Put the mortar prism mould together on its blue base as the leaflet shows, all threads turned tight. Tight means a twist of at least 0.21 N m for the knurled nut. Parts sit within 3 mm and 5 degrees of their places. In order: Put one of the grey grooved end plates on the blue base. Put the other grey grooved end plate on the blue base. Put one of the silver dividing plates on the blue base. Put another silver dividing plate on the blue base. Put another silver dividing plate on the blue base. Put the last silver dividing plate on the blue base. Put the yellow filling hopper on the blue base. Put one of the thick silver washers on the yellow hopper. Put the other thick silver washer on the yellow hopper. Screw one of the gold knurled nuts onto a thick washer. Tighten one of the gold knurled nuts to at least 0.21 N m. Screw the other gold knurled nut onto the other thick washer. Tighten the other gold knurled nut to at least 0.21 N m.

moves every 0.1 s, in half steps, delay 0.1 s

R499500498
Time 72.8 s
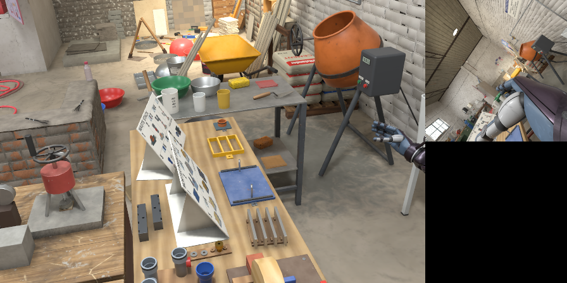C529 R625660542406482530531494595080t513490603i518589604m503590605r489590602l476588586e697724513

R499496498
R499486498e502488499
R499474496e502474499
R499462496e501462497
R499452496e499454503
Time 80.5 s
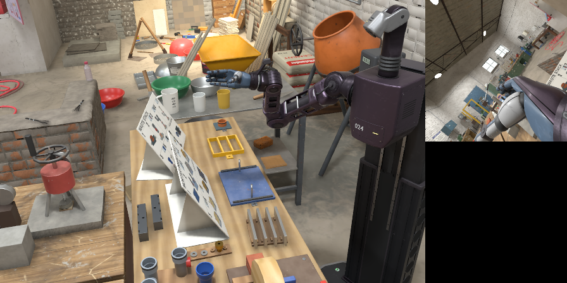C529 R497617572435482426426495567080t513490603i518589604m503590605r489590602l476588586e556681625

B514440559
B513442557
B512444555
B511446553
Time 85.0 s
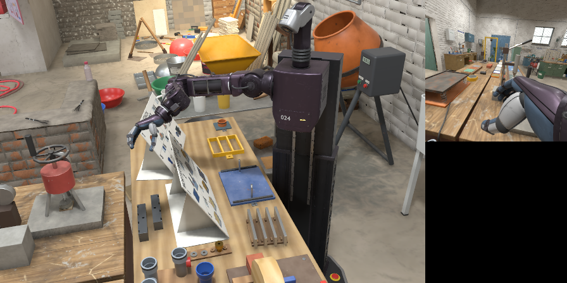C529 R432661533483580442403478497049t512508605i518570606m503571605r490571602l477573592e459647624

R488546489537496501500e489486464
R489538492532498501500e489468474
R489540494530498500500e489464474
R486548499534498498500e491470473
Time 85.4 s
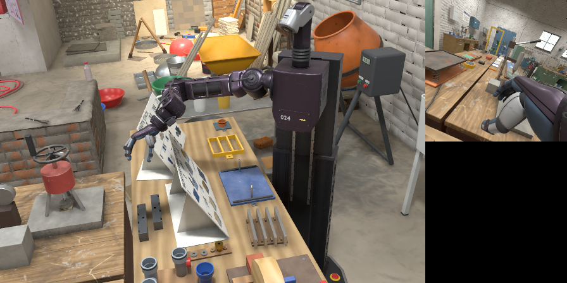C529 R430669532484591461403479491049t512508605i518570606m503571605r490571602l477573592e457645619

R482560504536496495500e493480470
R480576510538496489500e496498472
R478586519535496484500e497506480
R479594531528496476500e500514493
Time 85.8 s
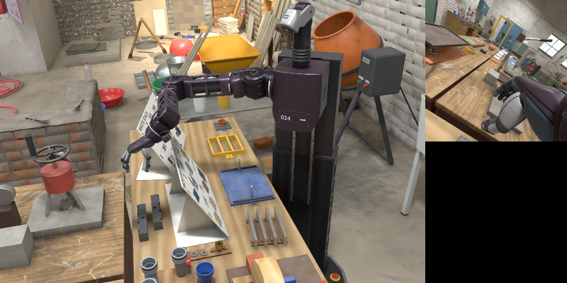C529 R426682533488598484402485484049t512508605i518570606m503571605r490571602l477573592e456641613

R479596541520496470500e502516504
R481598551515498466500e503514510
R481596555511500466500
R482594557508500463500
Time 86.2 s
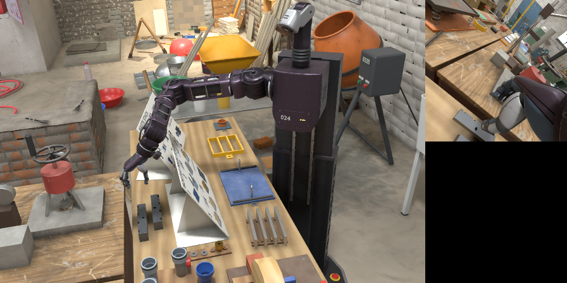C529 R422704543511599501402511481049t513508605i518570606m503571605r490571602l477573592e456645613

R482594554507500465500
R486590542506500472500
R489584532505500481500
R497574518504500488500
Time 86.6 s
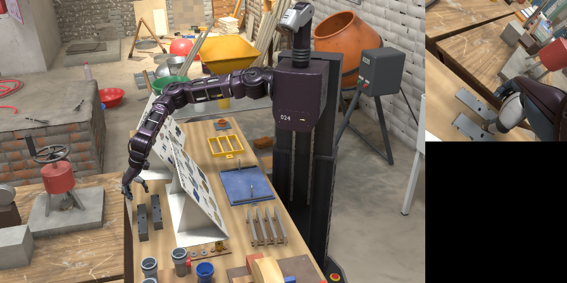C529 R419721552531595505407532482049t512508605i518570606m503571605r490571602l477573592e456648612

R500562510
R502548504501500498500
R502534501
hold
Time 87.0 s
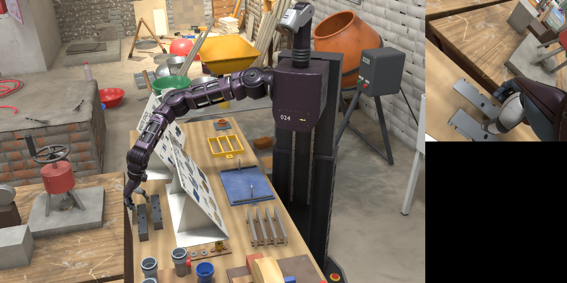C529 R418734555537593507409538482049t513508605i518570606m503571605r490571602l477573592e457654607

R503504500
hold
hold
hold
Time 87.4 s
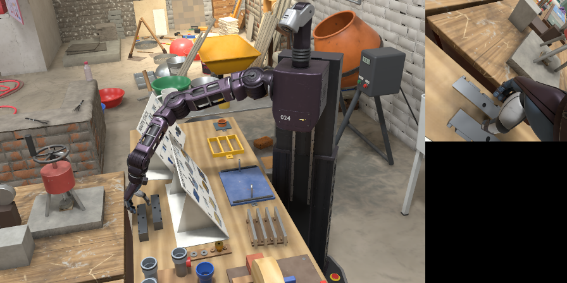C529 R418736555537593507409538482049t512508605i518570606m503571605r490571602l477573592e458656607

hold
hold
R503496500
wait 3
Re498492496
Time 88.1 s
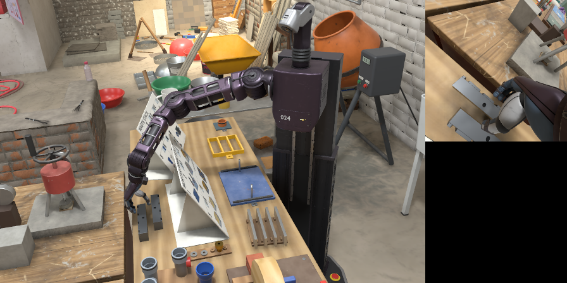C529 R418736555537593507409538482049t513508605i518570606m503571605r490571602l477573592e458655607

hold
R503498500e494482488
Re494480485
Re495476486
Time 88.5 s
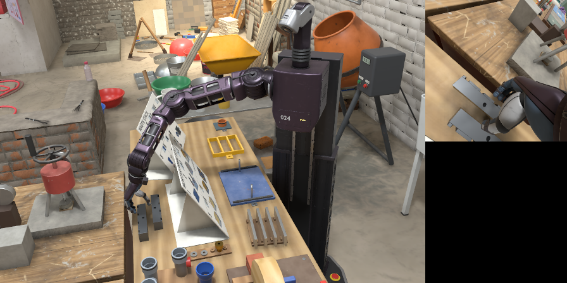C529 R418736555537593507409538482049t513508605i518570606m503571605r490571602l477573592e457653606

Re496476485
Re496480485
Re498478483
Re497480480
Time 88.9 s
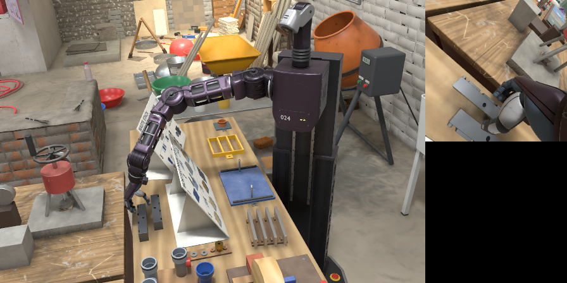C529 R418736555537593507409538482049t512508605i518570606m503571605r490571602l477573592e456648603

Re499476479
hold
Re500490490
hold
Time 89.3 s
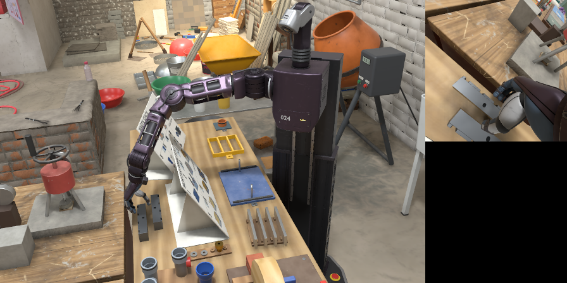C529 R418736555537593507409538482049t512508605i518570606m503571605r490571602l477573592e456644599

hold
hold
R500514500
R498528496e505530486
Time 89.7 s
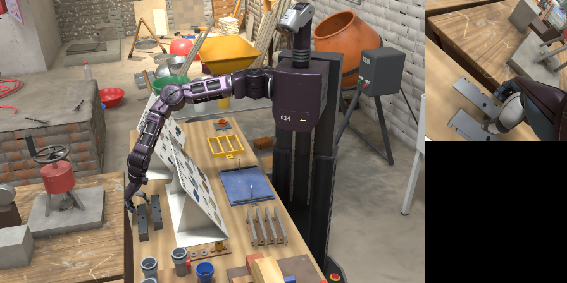C529 R418737555537593507409538482049t512508605i518570606m503571605r490571602l477573592e456644598

R498544496e509542482
R501550498e509548479
R503550500e511546478
R503544500
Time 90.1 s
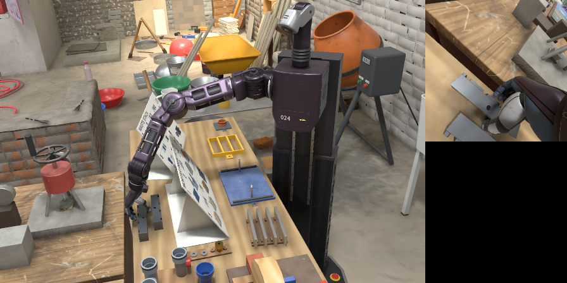C529 R418745554537593507409538482049t513508605i518570606m503571605r490571602l477573592e457651595

R503534500
R503526502
R503512500
hold
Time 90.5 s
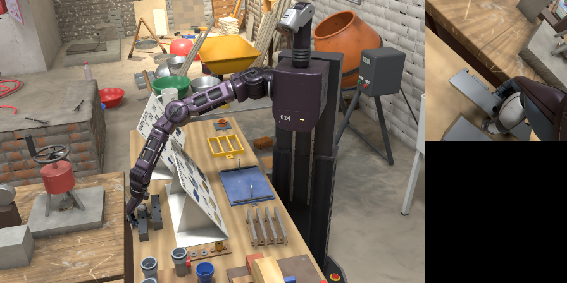C529 R418752554537593507409538482049t512508605i518570606m503571605r490571602l477573592e459658592

R503498500
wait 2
Rt500505500i500496500m500495500r500495500l500496500
hold
Rt500505500i500496500m500495500r500495500l500496500
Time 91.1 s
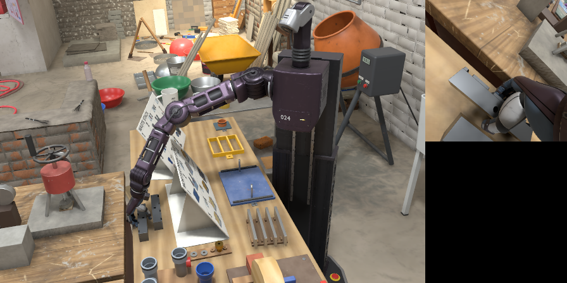C529 R418752554537593507409538482043t513511605i518567606m503567605r490567602l477569592e459658591

Rt500504500i500495500m500495500r500495500l500496500
Rt500504500i500495500m500499500r500495500l500496500
Rt500504500i500499500m500501500r500495500l500496500
Rt500504500m500501500r500495500l500496500
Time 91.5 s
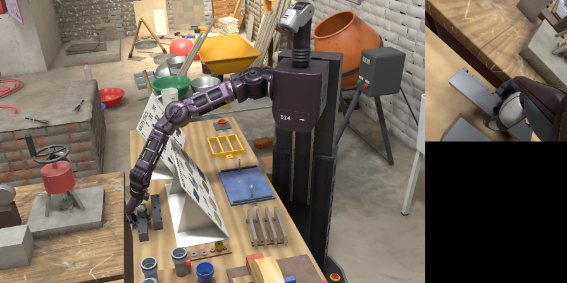C529 R417753554537593507409538482037t513516605i518565606m503566605r490562602l477564592e459658591

Rt500501500i500497500m500499500l500496500
Rt501517496i500486498m500494499r500498500
Rt503533487i499477494m500489497
Rt504539482i499475492m500488497
hold
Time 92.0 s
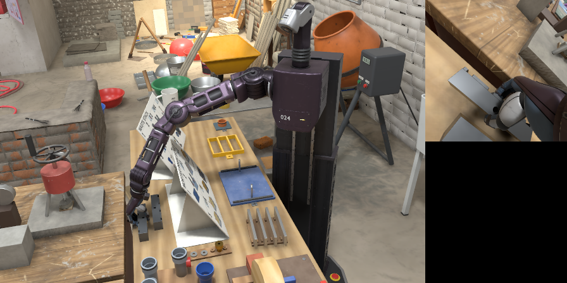C529 R418753554537593507409537482032t513519604i518564606m503564605r489559602l477561592e459658591

R500496500t506542478i500472490m501486496r500497500l500498500
R498492499t506543476i500471489
R498486499
R498482499i495472490r501492497l501497499
